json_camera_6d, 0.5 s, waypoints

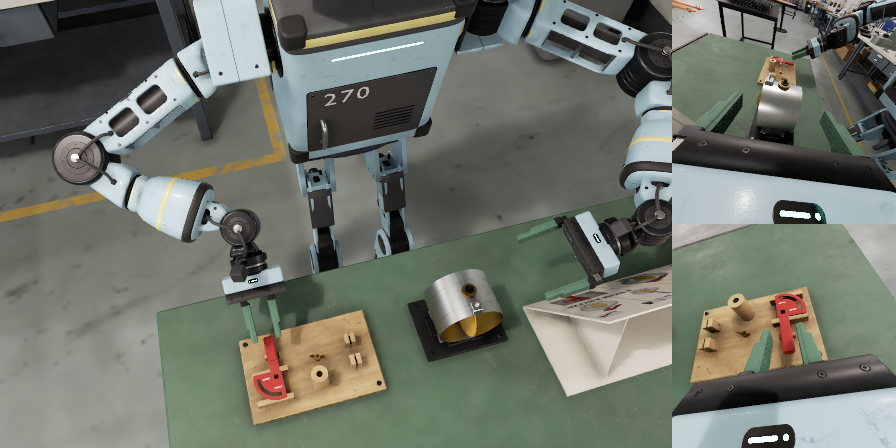R -134 209 1080, 22 97 6, -97 22 -13, 34. L 362 75 1019, -92 37 14, -25 -82 52, 109. Base. Camera 1097, -2 -54 -84
{"right": {"position": [-0.134, 0.209, 1.080], "rotation": [0.138, 0.030, -0.990, -0.966, 0.224, -0.128], "gripper": 0.034}, "left": {"position": [0.362, 0.075, 1.019], "rotation": [-0.304, -0.447, -0.841, -0.246, -0.816, 0.523], "gripper": 0.109}, "base": [0.000, 0.000, 0.000]}

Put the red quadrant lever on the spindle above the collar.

{"right": {"position": [-0.130, 0.236, 1.109], "rotation": [0.129, 0.030, -0.991, -0.968, 0.219, -0.119], "gripper": 0.031}, "left": {"position": [0.362, 0.075, 1.019], "rotation": [-0.304, -0.447, -0.842, -0.246, -0.816, 0.522], "gripper": 0.109}, "base": [0.000, 0.000, 0.000]}
